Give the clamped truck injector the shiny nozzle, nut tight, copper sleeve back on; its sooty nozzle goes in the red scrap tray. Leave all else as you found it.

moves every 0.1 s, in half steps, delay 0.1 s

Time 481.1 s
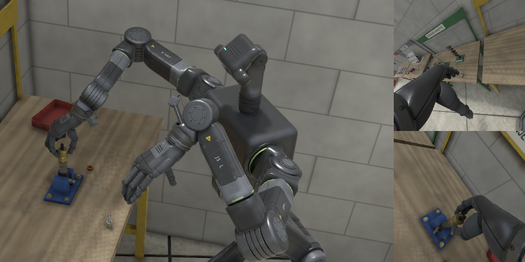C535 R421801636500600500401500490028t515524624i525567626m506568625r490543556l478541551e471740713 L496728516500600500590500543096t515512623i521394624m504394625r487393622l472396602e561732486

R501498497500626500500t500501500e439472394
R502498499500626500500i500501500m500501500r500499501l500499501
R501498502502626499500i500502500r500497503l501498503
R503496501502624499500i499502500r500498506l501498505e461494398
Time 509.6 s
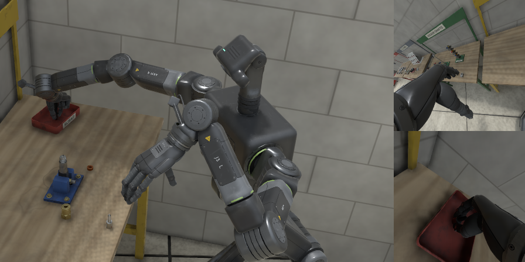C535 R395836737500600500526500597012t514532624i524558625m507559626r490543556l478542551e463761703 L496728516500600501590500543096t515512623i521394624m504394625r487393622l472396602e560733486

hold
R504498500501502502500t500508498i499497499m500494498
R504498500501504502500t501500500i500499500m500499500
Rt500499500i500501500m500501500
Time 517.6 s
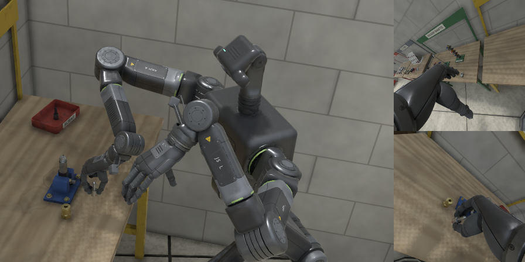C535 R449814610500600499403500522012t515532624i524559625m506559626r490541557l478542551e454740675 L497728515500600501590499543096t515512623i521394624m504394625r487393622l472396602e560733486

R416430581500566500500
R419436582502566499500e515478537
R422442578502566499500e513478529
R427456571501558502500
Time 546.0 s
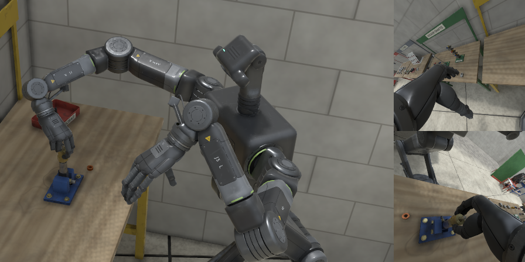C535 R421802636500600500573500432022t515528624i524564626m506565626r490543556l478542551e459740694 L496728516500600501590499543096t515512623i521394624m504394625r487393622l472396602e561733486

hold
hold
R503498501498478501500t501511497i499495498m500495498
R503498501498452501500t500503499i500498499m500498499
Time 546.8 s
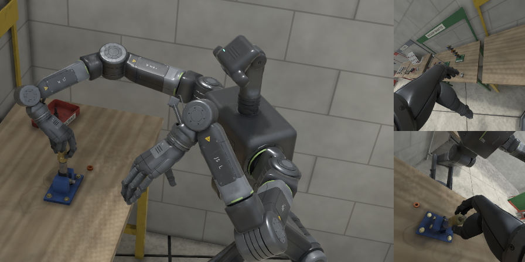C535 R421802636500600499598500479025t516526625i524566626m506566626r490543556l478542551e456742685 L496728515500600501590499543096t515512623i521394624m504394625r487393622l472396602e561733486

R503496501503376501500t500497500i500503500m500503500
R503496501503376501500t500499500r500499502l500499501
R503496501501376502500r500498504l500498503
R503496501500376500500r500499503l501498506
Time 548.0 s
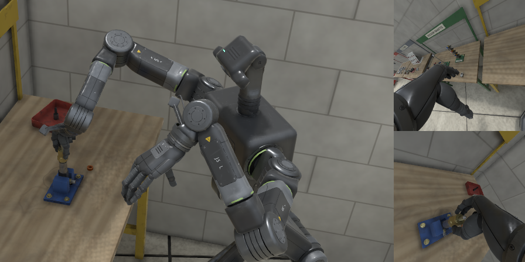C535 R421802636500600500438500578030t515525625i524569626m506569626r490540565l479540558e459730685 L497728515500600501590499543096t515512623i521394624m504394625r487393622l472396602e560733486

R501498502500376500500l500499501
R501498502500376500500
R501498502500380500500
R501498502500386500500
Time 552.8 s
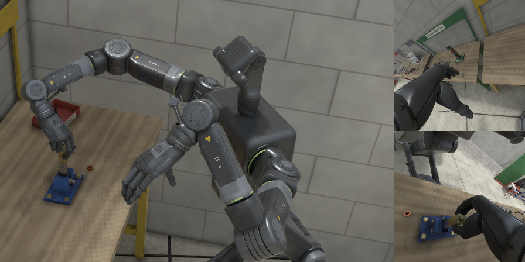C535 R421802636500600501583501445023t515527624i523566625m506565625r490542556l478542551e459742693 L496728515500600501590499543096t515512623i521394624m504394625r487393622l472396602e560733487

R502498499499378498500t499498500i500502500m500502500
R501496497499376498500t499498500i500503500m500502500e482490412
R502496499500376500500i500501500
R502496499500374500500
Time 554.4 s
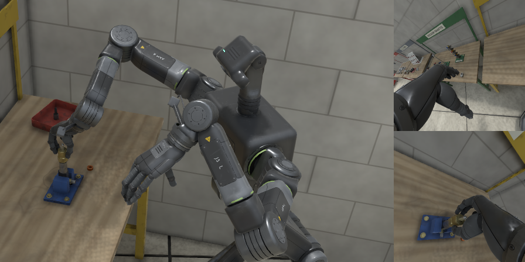C535 R421802636501600500412500547029t515525624i524569625m506569626r490540566l479539559e462730695 L496728515500600501590499543096t515512623i521394624m504394625r487393622l472396602e560733486

R501496502500378500500
R500498504498382501500
R499496503498392501500
R501498502498402501500
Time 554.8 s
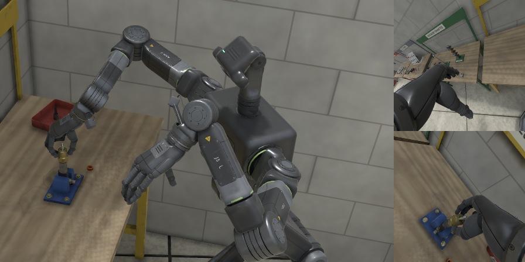C535 R421802636501600501405501469029t515525624i524569625m506569626r490540566l479539559e472739714 L496728515500600501590499543096t515512623i521394624m504394625r487393622l472396602e560733487

R500496500498418501500
R500498500498446501500
hold
hold
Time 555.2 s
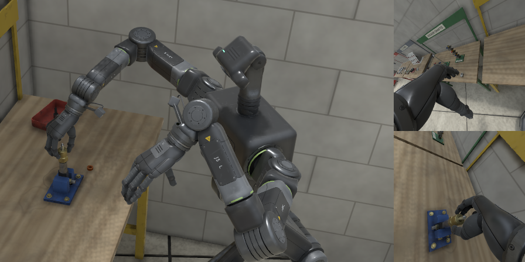C535 R421802636500600500429500430029t515525624i524569625m506569626r490540566l479539559e477743721 L496728516500600501590500543096t515512623i521394624m504394625r487393622l472396602e560733487

hold
R500498500500502500500t500504500i499498501m500496500
R500498500500506500500t500505500i499496501m500494500
R500498500500510500500t500505500i500495500e498492496
R502498499500520500500t500500499i500493500
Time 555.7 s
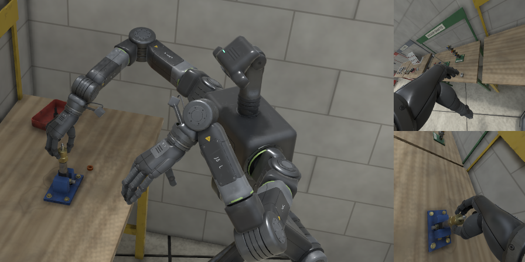C535 R421802636500600500428500430025t515526625i524567626m506566626r490540566l479539559e477743721 L496728515500600501590499543096t515512623i521394624m504394625r487393622l472396602e560733487

R502498499502544499500t500504499i500497499m500497499e492500493
R502500499502572499500t501510498i499496499m500495498r500500499l500500499
R503500501500594500500t502516497i499494498m500493497r500500497l500500497
R502498499500606500500t502513497i499495498
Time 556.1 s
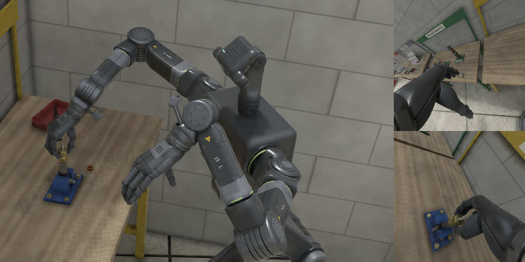C535 R421802636501600501413501452023t514526624i524565626m506565626r490540566l479539559e475742719 L496728515500600501590499543096t515512623i521394624m504394625r487393622l472396602e560733487

R502498499500614500500t502514496i499494498r500500497
R500498500501616502500t502515496i498493498m499492497r500500497l501501498
R500498500501618502500t503515496l501501498
R500498500500618500500r500500497l501501498
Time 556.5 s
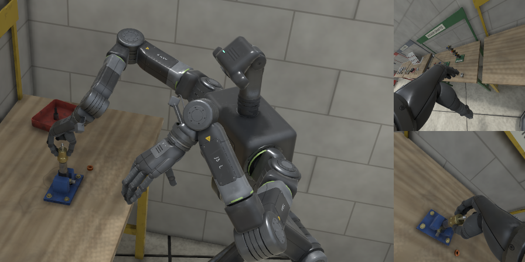C535 R421802636501600500402501522022t514528624i524564625m507565626r490540562l479540556e466739706 L496728515500600501590500543096t515512623i521394624m504394625r487393622l472396602e560733487

R500498500500618500500i499493498r500501497l500500498
R502500499502616499500l500500498e468484402
R502500499502618499500e477476406
R500498500500618500500r500501498l500501498e486470415
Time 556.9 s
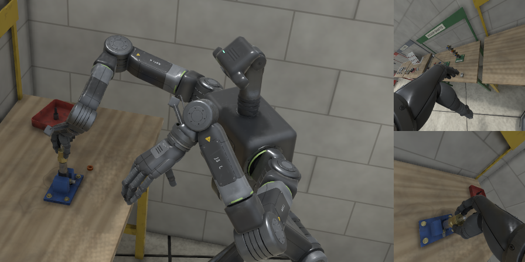C535 R421802636500600500445500583022t514528624i524564625m506564626r490541559l479540553e458737688 L496728515500600501590500543096t515512623i521394624m504394625r487393622l472396602e560733487

R500498500500618500500e488488427
R501498502500618500500e490498439
R501500502499618498500r500501499l500501499e494504455
R501498502497620499500
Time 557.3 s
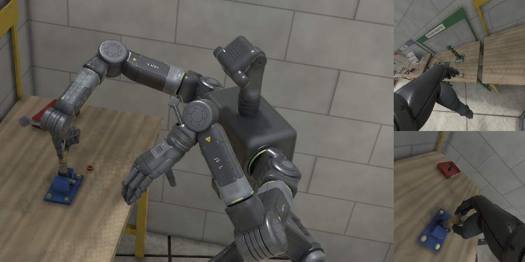C535 R421802636500600501518499598022t514528624i524564625m506564626r490541557l478541551e455734674 L496728515500600501590499543096t515512623i521394624m504394625r487393622l472396602e560733487

R500498500498618501500
R500498500498616501500
R500498500498616501500
R501500502500616500500
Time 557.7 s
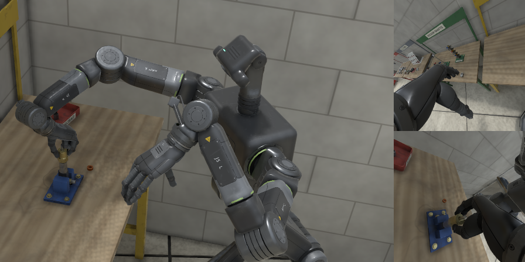C535 R421802636500600500582500558022t515528624i524565626m506565626r490542556l478542551e454737670 L496728515500600501590499543096t515512623i521394624m504394625r487393622l472396602e561733486

R501500502500618500500t503513497r499501499
R501500502500616500500t503515496
R501498502500618500500
R501498502501616502500
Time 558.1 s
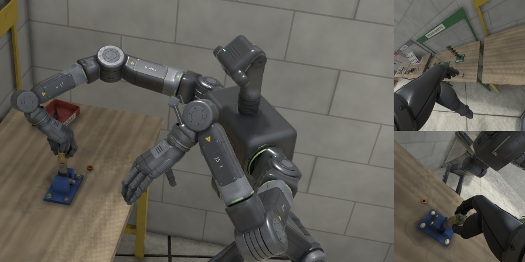C535 R421802636500600500599500484022t515528624i524565626m506564626r490543556l478542551e455741680 L496728515500600501590499543096t515512623i521394624m504394625r487393622l472396602e561733486

R503498501498594501500
R503498501498554501500
hold
Rt502513497m500493497
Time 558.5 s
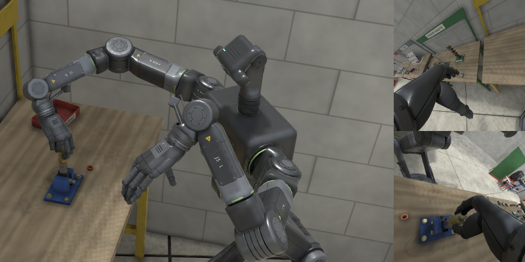C535 R421802636500600500572500431022t515528624i524565626m506564626r490543555l478542551e460741695 L496728516500600501590499543096t515512623i521394624m504394625r487393622l472396602e561733486

Rt502510498i499494499m500494498
hold
Rt501511497
Ri499494498
R502500504
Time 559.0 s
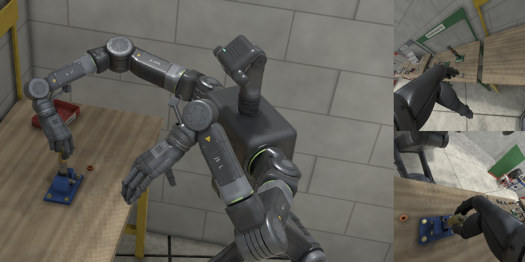C535 R421802636500600500571500430022t515528624i524565626m506564626r490543555l478542551e460741696 L496728515500600501590499543096t515512623i521394624m504394625r487393622l472396602e561733486

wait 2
Rt502512497m500493497
Rt502514497i498493498
R501498502500496500500t501511498i499494499m500494498
R503498501500478500500t500504499i500498499m500498499
R503498501500454500500t500499500i501500500m500501500e481494456
R503500501500420500500t500498500i500501500m500501500
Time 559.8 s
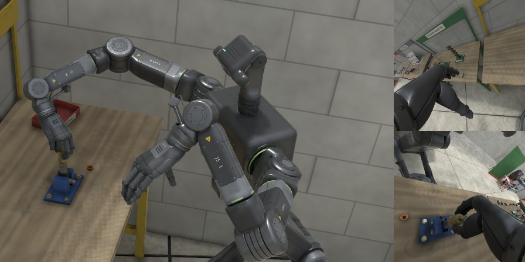C535 R421802636500600500574500433023t515528625i524565626m506565626r490543555l478542551e460741695 L496728515500600501590499543096t515512623i521394624m504394625r487393622l472396602e561733486

R500500500500394500500t500498500i500502500m500502500
R502500499500380500500t500497500i500503500m500502500
R502502499500378500500t500495500i500506500m500506500r500499501l500499501
R503504501500376500500m500506500r500499502
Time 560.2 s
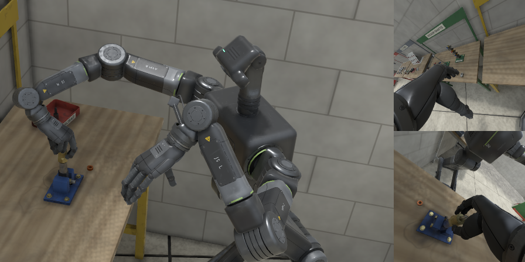C535 R421803636500600500599500489028t515525625i524568626m506568626r490543555l478542551e455741680 L496728515500600501590499543096t515512623i521394624m504394625r487393622l472396602e560733487

R503504501501376502500r500499505l501498505e495482453
R503502501501376502500r500499504l501499503
R502502499500376500500m500500499r500499506l501499506
R502504499500376500500r500499505
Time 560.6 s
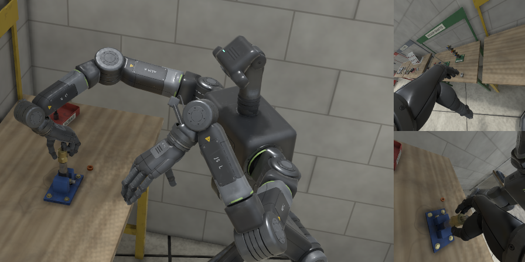C535 R421804636500600500576500565037t515521625i524573626m506574626r490541560l478540554e454738671 L496728515500600501590499543096t515512623i521394624m504394625r487393622l472396602e560733487

R503506501500378500500r500499505l501499504e510470522
R501506502500378500500r500500502l500500502
R501506502502378499500r500500501l500500501
R501504502500378500500
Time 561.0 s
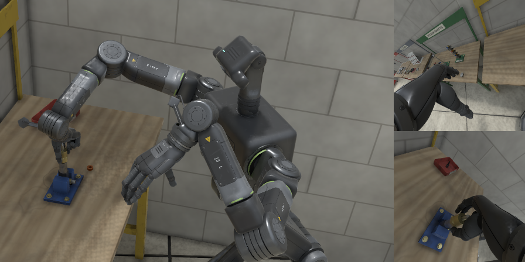C535 R421805636500600500505500600037t515521625i524573626m506573625r490540565l479539559e456733675 L496728515500600501590499543096t515512623i521394624m504394625r487393622l472396602e560733487

R503504501500376500500e524480574
R503504501500376500500e527502592
R503506501500376500500
R501506502500378500500e539544615
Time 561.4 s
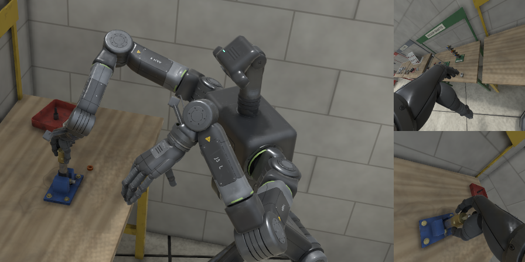C535 R421806636500600500430500572037t515521625i524573626m506573625r490540566l478539559e460731688 L496728515500600501590499543096t515512623i521394624m504394625r487393622l472396602e560733487

R501504502500384500500
R502500504498422501500
R501498502498464501500
hold
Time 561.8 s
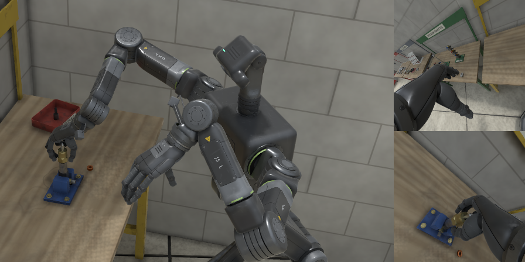C535 R421808636500600501400500509037t515521625i524573626m506573625r490540566l478539559e467737707 L496728516500600501590499543096t515512623i521394624m504394625r487393622l472396602e560733486

hold
hold
hold
Rt500503500i500496500m501498501
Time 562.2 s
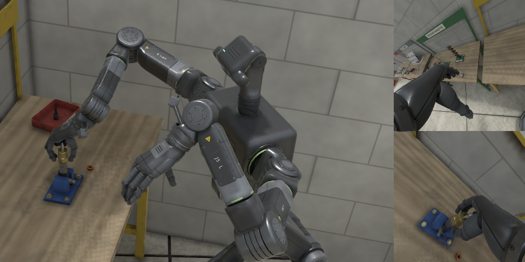C535 R421808636500600500400500505037t515521625i524573626m506573625r490540566l478539559e468738708 L496728515500600501590499543096t515512623i521394624m504394625r487393622l472396602e560733487

Rt500506500i500493500m501496501
Rm500495500
Rt500505500i500493500m500494500
Rt500500499i499498500m500494500
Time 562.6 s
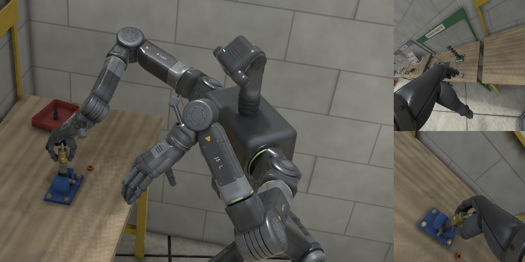C535 R421808636500600500400500505028t515525625i524567626m506569626r490540566l478539559e468738708 L496728515500600501590499543096t515512623i521394624m504394625r487393622l472396602e560733487

Rt500505499i499496499m500498499
Rt501515496i499492497m500494497r500500498l501500498
Rt502525493i498488496m499490495r500500497
R503498501500504500500t503527491i498487495m499489495l501500497
R503498501500528500500i498486496r500500497
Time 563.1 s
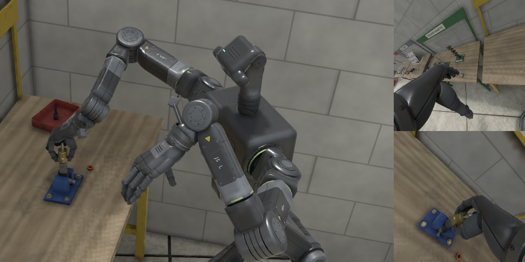C535 R421808636500600500400500505024t515527624i524565626m506566625r490540563l479539558e468738708 L496728515500600501590499543096t515512623i521394624m504394625r487393622l472396602e560733487

R500498500500556500500r500500497l501500498
R500498500500588500500l500500498
R500498500500608500500i497485495m500491497r500500497l500500498
R500498500500620500500
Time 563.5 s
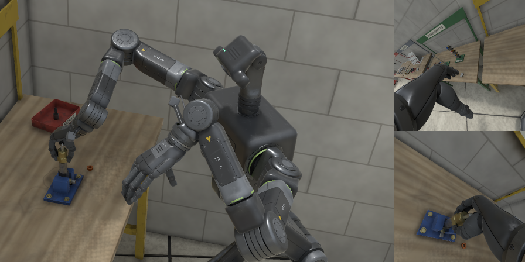C535 R421808636500600499410501544023t514527624i525565626m505565624r490540561l479539555e463737701 L497728515500600501590500543096t515512623i521394624m504394625r487393622l472396602e560733487

R500498500502622499500r500501497l500501498
R500498500502622499500e472506410
R501498502502622499500e480498416
R501498502500624500500t506525492r500501499l500501498e487500430
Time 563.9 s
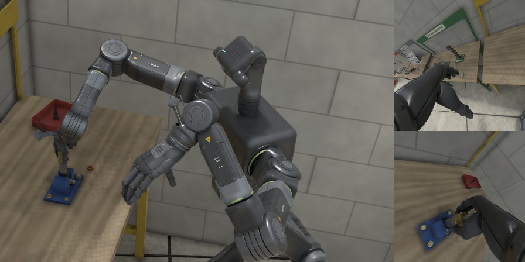C535 R421808636500600500478500598023t513528624i524565626m505565624r490541557l478540553e456737680 L496728515500600501590499543096t515512623i521394624m504394625r487393622l472396602e560733487

R501498502500622500500e490500439 Le502500499
R501498502500624500500
R501498502500622500500t506525491r500501499
R501498502500620500500
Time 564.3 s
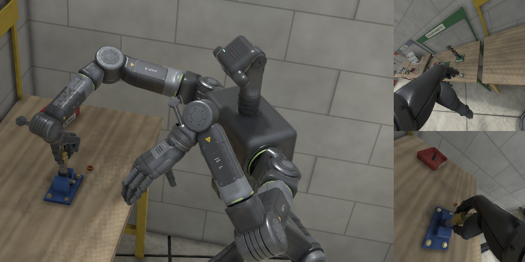C535 R421808636500600500547500588023t513528624i524565626m505565624r490542557l478541551e454738672 L496728515500600501590499543096t515512623i521394624m504394625r487393622l472396602e560733486

R501498502500620500500e498520505
R502498504500610500500
R502498504500598500500
R502498504500582500500t509525492i497485495r499501499
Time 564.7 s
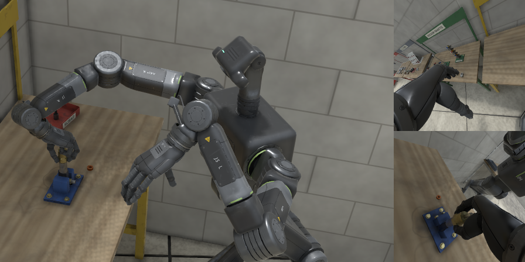C535 R421808636500600500595500532022t511528624i525565625m505565624r490542556l478541551e453742672 L496728515500600501590499543096t515512623i521394624m504394625r487393622l472396602e560733487

R502496504500570500500
R503496501501558502500t513524492
R503496501501546502500t515525492
R503496501498532501500
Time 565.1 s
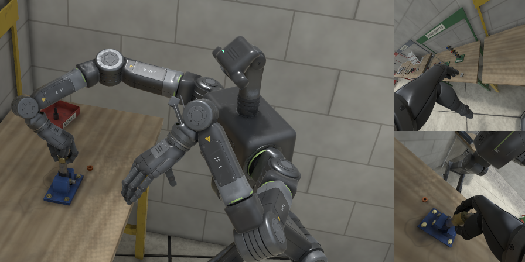C535 R421808636501600501599500489021t508529623i525564625m506565625r490543556l478541551e454744679 L496728515500600501590500543096t515512623i521394624m504394625r487393622l472396602e560733487

R503496501498520501500t517525492i496485495
R503498501498514501500
R503496501500512500500t519525491
R501496502500512500500
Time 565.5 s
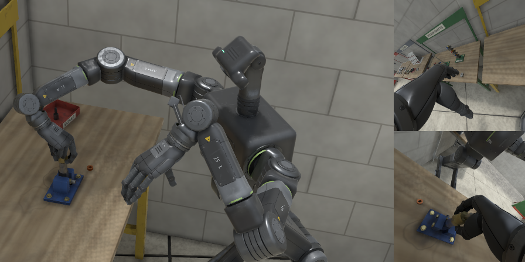C535 R421808636500600500597500477021t507529623i525564625m506565625r490543556l478541551e455744682 L496728515500600501590499543096t515512623i521394624m504394625r487393622l472396602e560733487

R501496502500512500500t521526491
hold
R503498501500498500500
hold
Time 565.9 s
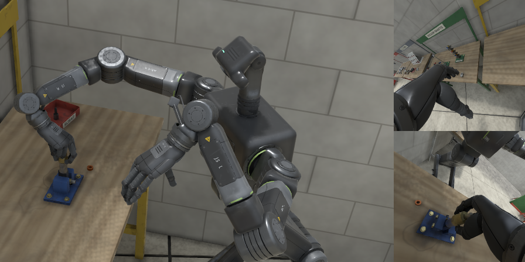C535 R421808636501600500596499472021t507529623i525564625m506565625r490543556l478541551e455744683 L496728515500600501590499543096t515512623i521394624m504394625r487393622l472396602e560733487

Ri496483494
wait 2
R503498501500504500500t512515496i497490497m500495498
R501498502500506500500t501501500i500499500m500499500
Rt500499500i500501500m500501500
Rt501499500i500502500m500502500
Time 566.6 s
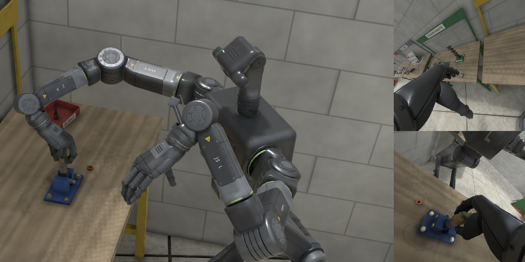C535 R421808636501600501597499474022t506528623i525565626m506565625r490543556l478541551e455744682 L496728515500600501590499543096t515512623i521394624m504394625r487393622l472396602e560733487

R503496501t502498500i500502500m500502500
R503494501t502498500i500502500m500502500
R503482501498496501500t505492500i499508499m500508500r500499502l501499502
R503466501498488501500t508489501i499509500m500509501r500498506l501498506
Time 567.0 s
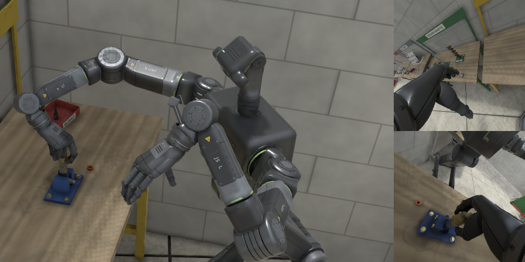C535 R421808636501600501596499473028t506525623i526567626m506568625r490543556l478541551e455744683 L496728515500600501590499543096t515512623i521394624m504394625r487393622l472396602e560733487

R503438501498462501500t508492501i499507500m500506500r500499505l500499504
R503422501501438502500t504497501i499503500r500499503l500499502
R502418499501418502500t501501500r501498504l500500502e498454446
R504430498501412502500e506434444
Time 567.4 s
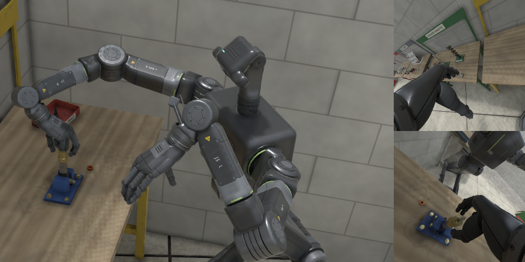C535 R421798636500600500600500494045t515516624i524576625m506576625r490541561l478540555e455740680 L496728516500600501590499543096t515512623i521394624m504394625r487393622l472396602e560733487

R503448501500420500500t500501500r500499503e511430449
R503466501500434500500r500500502l501500502e513442461
R504484503500460500500r500501502l501499503
R503494501r500501501l500500502
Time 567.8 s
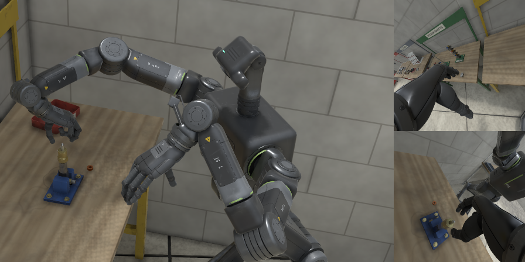C535 R421788636500600499589500545044t514517624i524576625m506576625r490539565l478540557e457728671 L496728515500600501590499543096t515512623i521394624m504394625r487393622l472396602e560733487

Rl500500501
hold
hold
Rt501499500i500502500
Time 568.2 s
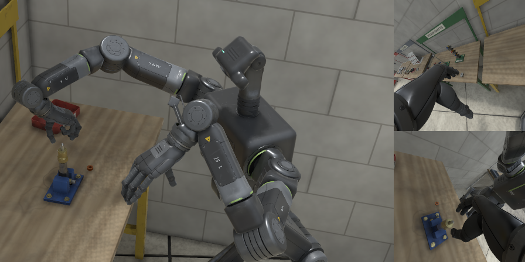C535 R421787636500600499586500551044t515517624i524576625m506576625r490540566l479539559e457727670 L496728515500600501590499543096t515512623i521394624m504394625r487393622l472396602e560733487

Rt500493501i498509502m500491497
Rt500483501i495519501m499475480
Rt500476500i493524499m500469460
Rt501478498i494519497m501480461
R501498502i496510497m501492475
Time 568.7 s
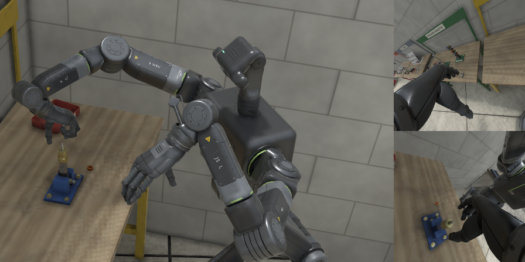C535 R421787636500600500586500551057t515501626i519596627m505550604r490540566l479539559e457727670 L496728515500600501590499543096t515512623i521394624m504394625r487393622l472396602e560733487

Rm501499488
Rm500500493
Rt500499500
hold
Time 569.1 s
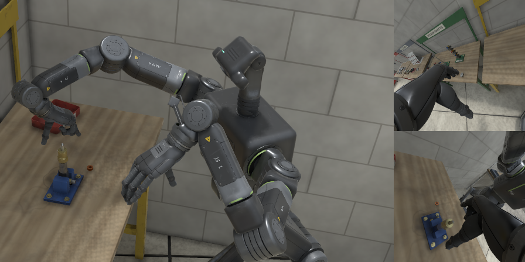C535 R421787636500600500586500551070t515488623i515603625m506544576r490540566l479539559e457727670 L496728515500600501590499543096t515512623i521394624m504394625r487393622l472396602e560733487

hold
R510492515500488500500t500503501i500498501
R521488532500472500500t500508502i500492501
R540496562500446500500t500513501i500488500
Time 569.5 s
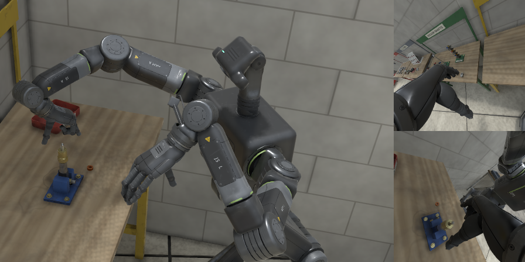C535 R422787637500600500584500555069t515489623i515601625m506544574r490540566l479539559e457727670 L496728515500600501590499543096t515512623i521394624m504394625r487393622l472396602e560733487

R553516587501426502500t500512500i500489496
R558546596500410500500t500509498i500490491e532492606
R554572589502404499500t499508493i500489483
R545596571502400499500t500512485i501489486
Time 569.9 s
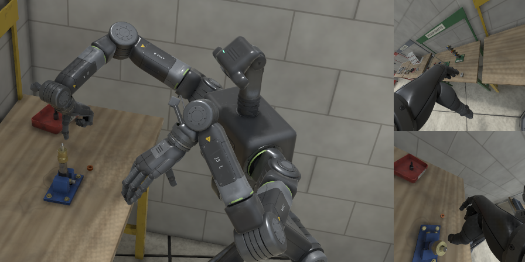C535 R431792653499600499547501588045t516504624i516585619m506544574r490540566l479539559e462723688 L497728515500600501590499543096t515512623i521394624m504394625r487393622l472396602e560733487

R537610557502400499500t500510484i501490491
R529618541502398499500t501509489i501497498e515574574
R523620531502400499500t500504495i500496500e515594571
R516616521500404500500t500503498e523606572 Le498500501
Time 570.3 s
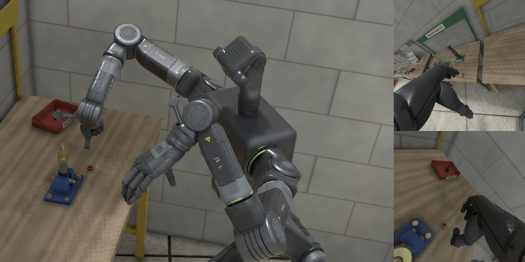C535 R438813663500600500482500598027t516517607i517574608m506544574r490540566l479539559e466732703 L496728515500600501590499543096t515512623i521394624m504394625r487393622l472396602e560733487

R510608515498410501500t501504500i500499500e533600566
R505592509499428503500t500504500i500497499m500500499e531584549
R503578505499450503500t500501500i500499500m500499500e521556530
R501552502501474502500i500498499e506532508
